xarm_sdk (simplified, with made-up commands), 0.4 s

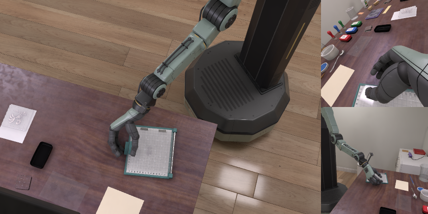R 760 277 807, 29 75 -59, 80 -53 -27, 36, tips 19 29 149, 27 83 150, 5 84 150, -16 85 145. Camera 860 765 2228, -19 -37 -91, -89 46 -1
arm.set_servo_cartesian([760.0, 277.4, 807.2, -155.1, -49.5, 37.3])
arm.set_gripper_position(263)
arm.move_thumb(19.5, 28.7, 148.9)
arm.move_index(27.1, 83.2, 150.1)
arm.move_middle(5.3, 83.5, 149.8)
arm.move_ring(-16.1, 84.7, 145.4)

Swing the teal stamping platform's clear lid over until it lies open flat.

arm.set_servo_cartesian([757.5, 279.7, 806.8, -155.2, -49.4, 37.4])
arm.move_thumb(19.6, 27.9, 148.9)
arm.move_index(27.1, 83.4, 150.1)
arm.move_middle(5.3, 83.4, 149.9)
arm.move_ring(-16.1, 84.7, 145.5)
